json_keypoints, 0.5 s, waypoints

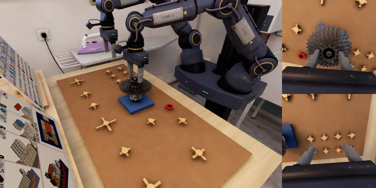R 556 -310 193, -1 -1 -100, 0 -100 1, 80. L 555 -62 154, 2 1 -100, 14 -99 -1, 51. Base. Camera 879 460 482, -46 -68 -56, -83 56 0
{"right": {"points": [556.5, -307.7, 313.1, 556.1, -259.6, 192.4, 555.7, -359.4, 193.9]}, "left": {"points": [552.5, -63.1, 273.6, 560.0, -96.9, 153.2, 550.0, -26.3, 153.9]}, "base": [0.0, 0.0, 0.000]}

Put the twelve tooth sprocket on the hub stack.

{"right": {"points": [556.7, -307.8, 313.0, 556.2, -259.7, 192.3, 555.9, -359.4, 193.8]}, "left": {"points": [558.0, -62.2, 270.9, 560.1, -91.8, 150.6, 551.0, -31.0, 151.2]}}
